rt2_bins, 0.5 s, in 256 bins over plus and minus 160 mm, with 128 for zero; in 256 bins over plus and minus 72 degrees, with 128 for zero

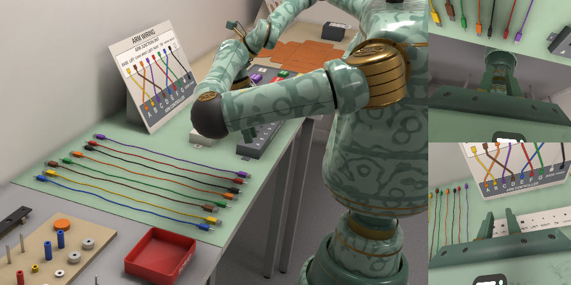R 546 -188 208, 71 0 -70, 1 -100 1, 27. L 343 54 152, -35 -1 -94, 0 -100 0, 27. Base. Camera 30 1213 729, 30 -84 -45, -93 -37 7

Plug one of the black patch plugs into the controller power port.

0 128 128 128 128 128 128 193 128 128 128 128 128 128 193 135 193 128
